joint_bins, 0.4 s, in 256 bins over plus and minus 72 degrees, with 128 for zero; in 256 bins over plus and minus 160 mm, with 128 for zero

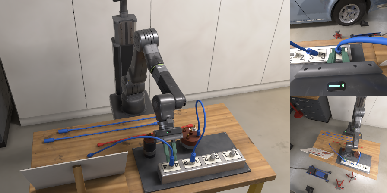R joints -9 35 68 -9 37 13, 758 19 110, 66 0 -75, 2 -100 1, 18. Torso joints 233. Base. Camera 1556 -281 1043, -78 19 -59, 23 97 0

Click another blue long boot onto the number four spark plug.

128 128 128 128 128 128 0 128 128 128 128
